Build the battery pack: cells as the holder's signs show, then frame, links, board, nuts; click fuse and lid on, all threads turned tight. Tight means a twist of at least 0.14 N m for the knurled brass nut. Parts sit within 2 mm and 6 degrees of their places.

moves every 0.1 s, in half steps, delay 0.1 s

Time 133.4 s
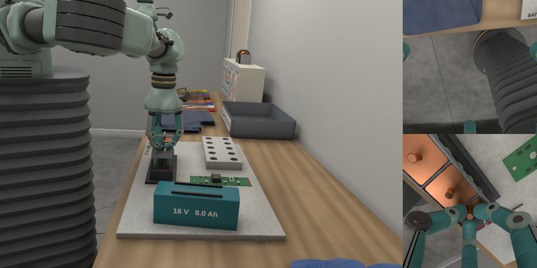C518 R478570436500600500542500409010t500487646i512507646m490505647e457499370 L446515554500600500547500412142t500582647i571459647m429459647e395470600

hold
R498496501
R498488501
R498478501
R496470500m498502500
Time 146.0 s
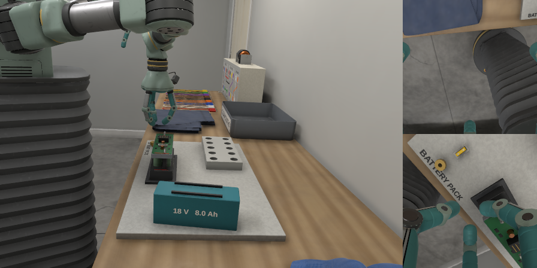C518 R468567479501600500555499416028t500478647i519511646m481511646e482489413 L446515554500600500547500412142t500582647i571459647m429459647e395469600

R474568569501408502500
R482568545503426501500
R489556523502448499500
R496534506502472499500
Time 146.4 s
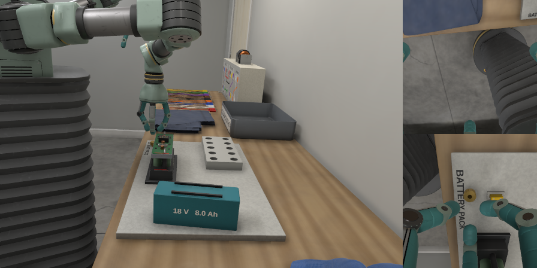C518 R464579493500600500592500460029t500478647i519511646m481511646e486494431 L446515554500600500547500412142t500582647i571459647m429459647e395469600

hold
hold
hold
hold
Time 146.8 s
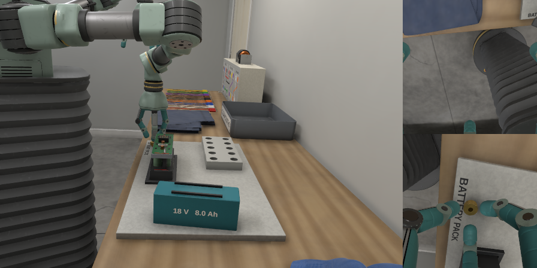C518 R464583494500600500596500472029t500478647i519511646m481511646e486497433 L446515554500600500547500412142t500582647i571459647m429459647e395469600

R497508499
R499518498
R499524498
R499522498
